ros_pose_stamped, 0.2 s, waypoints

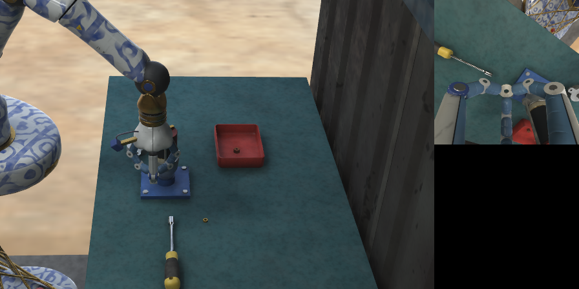R 515 19 112, 1 0 -100, -42 91 0, 20, tips 0 -18 132, 15 9 132, -15 8 132. Base. Camera 1089 -1169 1113, -28 77 -57, 93 36 4
pose: {position: {x: 0.5153, y: 0.0195, z: 0.1118}, orientation: {x: -0.215, y: 0.977, z: 0.000, w: 0.005}}
gripper: {position: 0.0195}
thumb: {thumb_x: 0.0000, thumb_y: -0.0182, thumb_z: 0.1321}
index: {index_x: 0.0151, index_y: 0.0090, index_z: 0.1321}
middle: {middle_x: -0.0153, middle_y: 0.0085, middle_z: 0.1319}
base: {forward: 0.0000, left: 0.0000, turn_left: 0.000}

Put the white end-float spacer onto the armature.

pose: {position: {x: 0.5154, y: 0.0196, z: 0.1533}, orientation: {x: -0.215, y: 0.977, z: 0.001, w: 0.002}}
gripper: {position: 0.0048}
thumb: {thumb_x: 0.0000, thumb_y: -0.0123, thumb_z: 0.1282}
index: {index_x: 0.0073, index_y: 0.0039, index_z: 0.1271}
middle: {middle_x: -0.0072, middle_y: 0.0046, middle_z: 0.1270}
base: {forward: 0.0001, left: 0.0001, turn_left: 0.000}
